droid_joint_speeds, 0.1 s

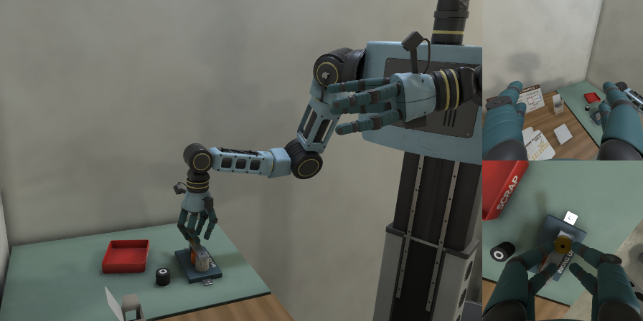R joints -11 17 32 100 21 -99 152, 317 -477 78, 1 0 -100, -100 -2 -1, 21, tips 19 -18 132, 19 19 132, -19 18 131, -19 -16 131. L joints 38 33 -33 138 -130 58 -71, 440 -22 512, 54 -81 -22, -83 -56 3, 112, tips 19 66 131, 19 -66 131, -19 -66 131, -19 66 131. Torso joints 845. Camera 1020 292 620, -72 -63 -30, -67 74 4

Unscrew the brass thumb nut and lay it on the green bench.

[-0.06, 0.04, -0.04, 0.02, 0.06, 0.03, -0.20, 0.80, 0.000, 0.017, -0.002, 0.000, -0.013, -0.002, 0.000, 0.000, 0.000, 0.000, 0.000, 0.000, -0.01, 0.01, 0.01, 0.00, 0.01, 0.00, 0.00, 0.00, 0.000, 0.000, 0.000, 0.000, 0.000, 0.000, 0.000, 0.000, 0.000, 0.000, 0.000, 0.000, 0.000]
